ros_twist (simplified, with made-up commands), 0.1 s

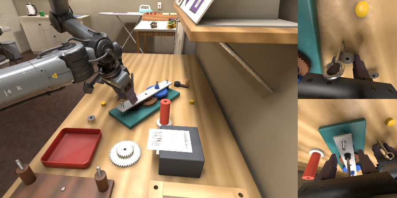R 296 80 91, 26 33 -91, -80 61 0, 56. L 240 217 16, 11 13 -98, -77 63 0, 33. Base. Camera 422 -420 409, -8 84 -54, 100 9 0

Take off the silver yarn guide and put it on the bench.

right_twist: {linear: {x: 0.000, y: 0.000, z: 0.000}, angular: {x: 0.00, y: 0.00, z: 0.00}}
right_gripper: {position: 0.056}
left_twist: {linear: {x: 0.000, y: 0.000, z: 0.000}, angular: {x: 0.00, y: 0.00, z: 0.00}}
left_gripper: {position: 0.049}
cmd_vel: {linear: {x: 0.000, y: 0.000}, angular: {z: 0.00}}
